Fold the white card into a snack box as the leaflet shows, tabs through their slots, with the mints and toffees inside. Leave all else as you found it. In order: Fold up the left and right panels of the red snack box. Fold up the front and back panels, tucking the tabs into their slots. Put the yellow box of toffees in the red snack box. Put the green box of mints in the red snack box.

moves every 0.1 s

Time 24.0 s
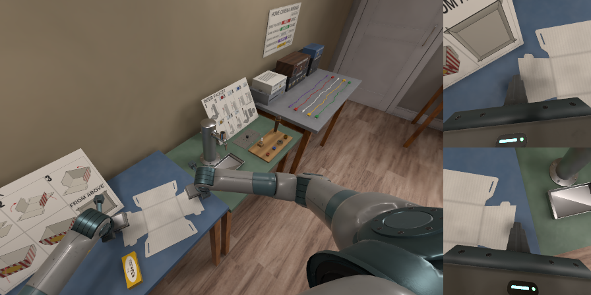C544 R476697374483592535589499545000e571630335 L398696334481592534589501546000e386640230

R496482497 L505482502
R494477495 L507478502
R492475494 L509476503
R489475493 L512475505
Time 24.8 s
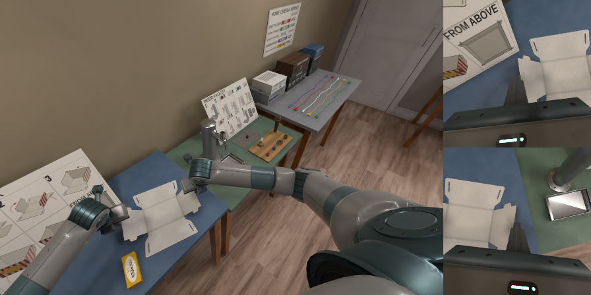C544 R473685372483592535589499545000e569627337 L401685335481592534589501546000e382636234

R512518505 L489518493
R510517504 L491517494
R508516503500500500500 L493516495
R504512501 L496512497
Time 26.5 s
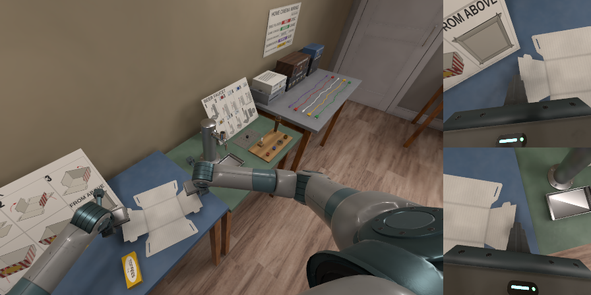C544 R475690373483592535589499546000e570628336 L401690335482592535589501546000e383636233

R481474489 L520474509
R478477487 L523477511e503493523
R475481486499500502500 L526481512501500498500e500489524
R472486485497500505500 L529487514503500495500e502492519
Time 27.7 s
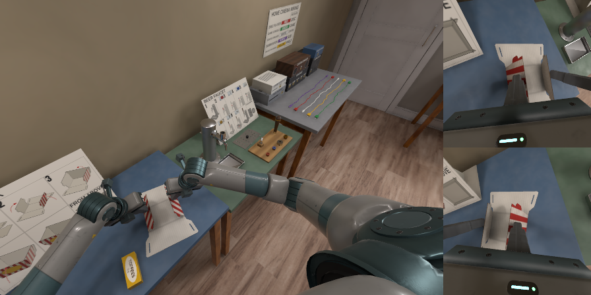C544 R451681361455587519584534543000e564633332 L425681348511587547584466543000e388638238

R500500499
hold
R500499499
hold
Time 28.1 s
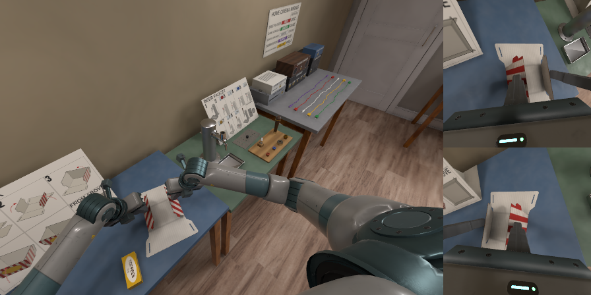C544 R451682361455587518583534543000e564633332 L425681347511587547584466543000e388638237

hold
hold
R499498499
hold
R500499499
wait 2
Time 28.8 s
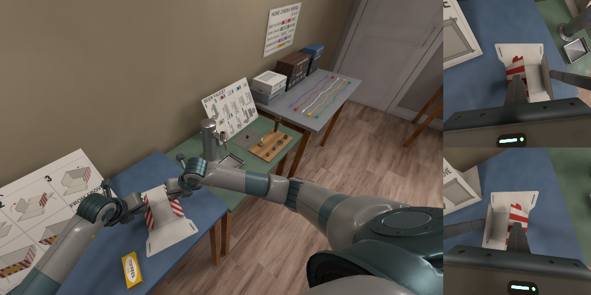C544 R450681361455587518583534543000e564633332 L425681347511587547584466543000e388638237

R495503496497499504500e503500500 L506504502502499495500
R491508494494498509500 L511509505504499490500
R488511493492498511500 L513512506504499488500
R489511494493498510500 L512512505504500489500
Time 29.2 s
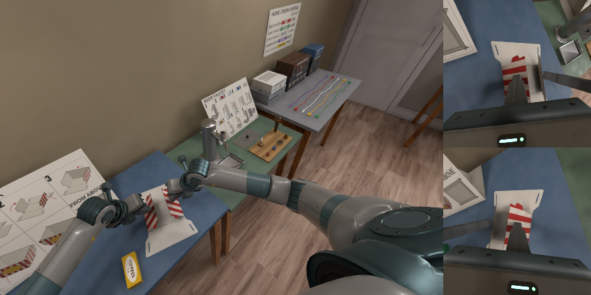C544 R448684359448585513580543542000e565634331 L428684349518585550580457543000e389640235

R489511494494499508500 L511511505504500490500
R491511494495499507500 L510511503503501492500
R494507495 L507507502502500495500
hold
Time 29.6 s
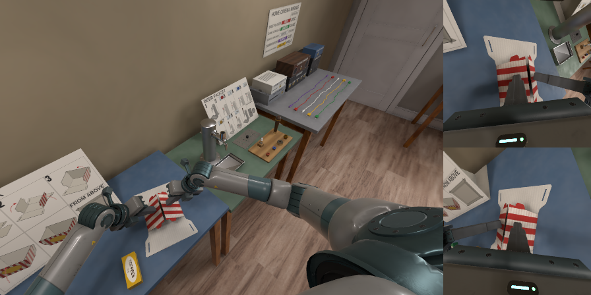C544 R445688358441580506575552540000e566636329 L431688351527580553575448540000e391642233

R500500499500500501500 L501500500501500499500
hold
hold
hold
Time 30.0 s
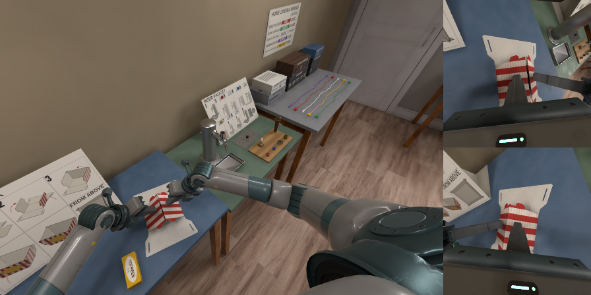C544 R444688358440580506575553540000e566636329 L431688351528580554575447540000e391642233

hold
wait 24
R501498499 L500498498500500501500
R505492502502500497500 L495492496499500504500
R511486505504501494500 L489486493497499507500
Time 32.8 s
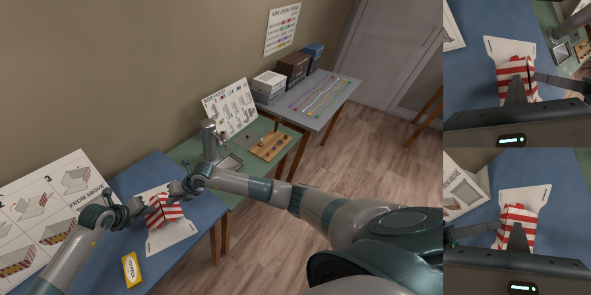C544 R445687358441580507575552541000e566636329 L431688351527580553576448540000e391642233

R518481509506501492500 L483482490497499509500
R523481511506501492500 L478482487497499509500
R526485513505500494500 L475486485497500507500
R527490513 L474489485498500504500
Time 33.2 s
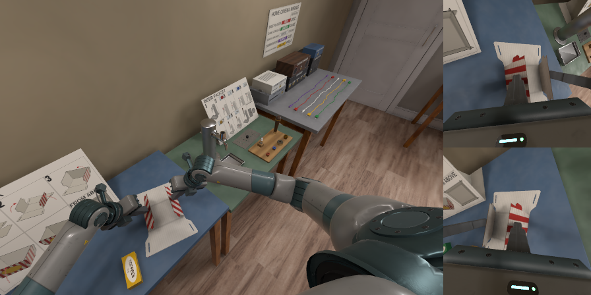C544 R452681362448585513580542543000e569632332 L424682347518584551580458543000e386639233

R526494513 L475494485499500502500
R524495511 L477495486
R522491506 L482490486
R520484502 L487483485
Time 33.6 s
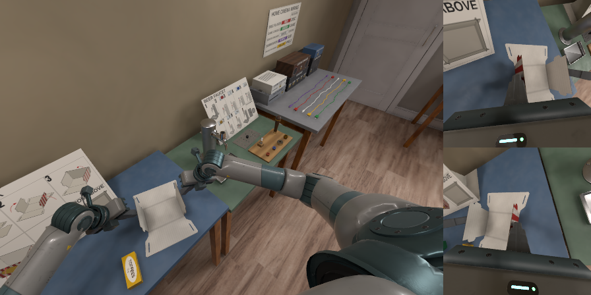C544 R461679366449585514580541544000e577629333 L415679342516585550581459543000e381637228

R519476498 L491476483
R517473496 L493474483
R513480496 L496480487
R506490497
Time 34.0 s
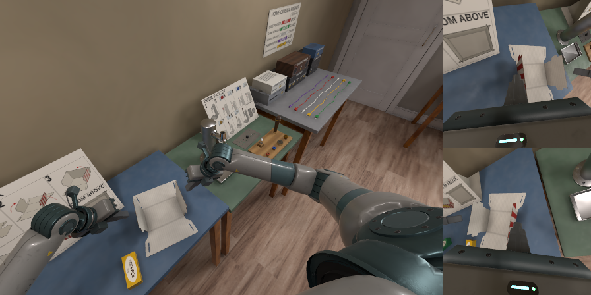C544 R467671365449585514580541544000e583625335 L412671337516585550581459543000e376634224

hold
hold
hold
R489497490500501500500 L506499481497499505540
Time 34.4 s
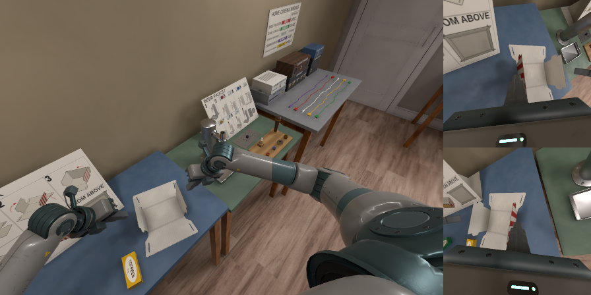C544 R467671365449585513580541543000e583625335 L412671336516585550581459543000e376634224

R477495481500502500500 L511500462495499509540
R468495476500504500500e467512500 L516503449494499512540
R468498477500506500500 L517506447494499512540
R470503481500511500500 L519511449494499512540
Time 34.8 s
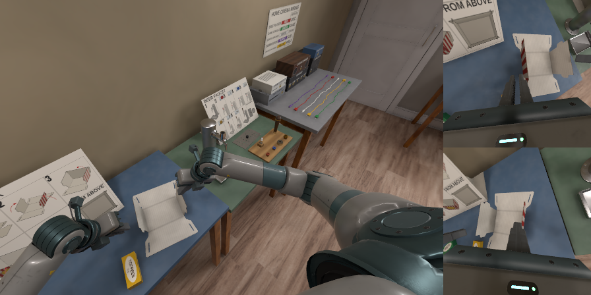C544 R458670359450585515582541540000e574629335 L417672322505589545584472546027e376635219

R472509485499515500500 L521514451494499512540
R474514488498519501500 L520517453493499512534
R476516490498522501500 L517517455493499511500e511510492
R477518490499523501500 L514519456493499511500e503503497
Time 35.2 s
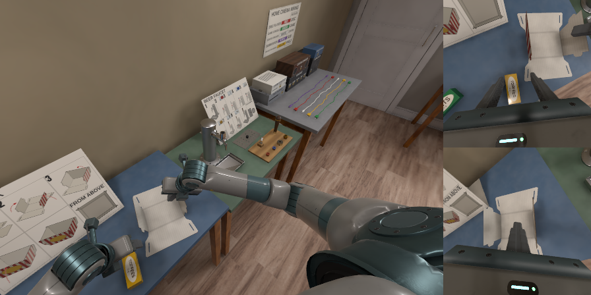C544 R448674354453585524588542521000e562637328 L424678305491592538586488549074e381640215

R477518491499523501500 L512518460494499511500e491492508
R480520491499520501500e468517478 L507514472496499508500e489489511
R483522493499517501500e477501498 L503506486e492492510
R490528495500511500500e490490512
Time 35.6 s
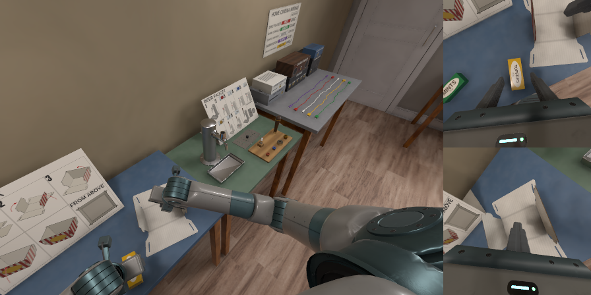C544 R441682352460585533590543498000e550643322 L427683295481592533586499550074e378637217

R496531498500506500500e498486519 L502499499499500500500
R500530499e502488515
R501526500e502491512
R501520499e501493509
